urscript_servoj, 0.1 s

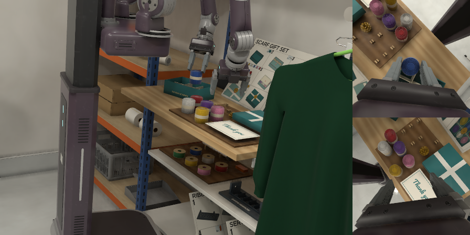R joints 44 22 45 102 47 36 16, 310 -297 148, 13 48 -87, 97 -25 1, 94. L joints -10 39 22 105 42 37 18, 340 49 145, -31 -36 -88, -74 67 -1, 48. Torso joints 803. Base. Camera -484 -1800 568, 36 88 -30, 93 -35 10
servoj([0.7726, 0.3884, 0.7871, 1.7722, 0.8237, 0.6303, 0.2734]) # right
rq_move(0) # right
servoj([-0.1671, 0.6735, 0.3889, 1.8412, 0.7373, 0.6472, 0.3178]) # left
rq_move(124) # left
set_torso([0.803])
set_base([0.000, 0.000, 0.0000])

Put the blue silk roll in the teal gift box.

servoj([-0.0464, 0.7442, 0.3350, 1.7556, 0.4907, 0.7360, 0.2974]) # left
rq_move(138) # left
set_base([0.000, 0.000, -0.0001])
